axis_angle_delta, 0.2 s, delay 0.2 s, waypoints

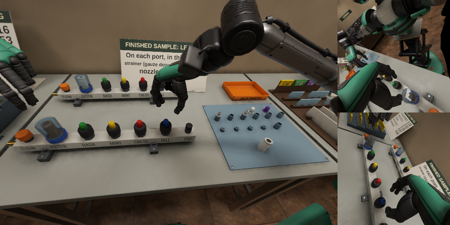R 401 -125 177, -1 0 -100, 82 57 -1, 40, tips 15 19 124, 24 73 125, 6 75 125, -10 40 66, -21 39 59. L 471 206 215, 0 0 -100, 69 72 0, 43, tips 16 -19 124, 23 -77 125, 6 -78 125, -10 -40 65, -21 -39 59. Base. Head -19 36. Camera 150 -29 408, 67 -26 -69, -32 -95 5

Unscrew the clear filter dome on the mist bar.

right position: 0.0 0.0 0.0; gripper: 4.2; thumb: 0.0 -0.1 0.0; index: 0.0 0.2 0.0; middle: 0.0 0.1 0.0; ring: 0.0 0.0 0.0; little: 0.0 0.0 0.0
left position: 0.8 0.0 -1.4; rotation: -0.01 -0.01 -1.00 29.0; gripper: 5.1; thumb: 0.0 0.5 0.0; index: 0.0 -0.2 0.0; middle: 0.0 -0.2 0.1; ring: 0.0 0.0 0.1; little: 0.0 0.0 0.1
base: 0.0 0.0 0.0
head: 0.2 0.0
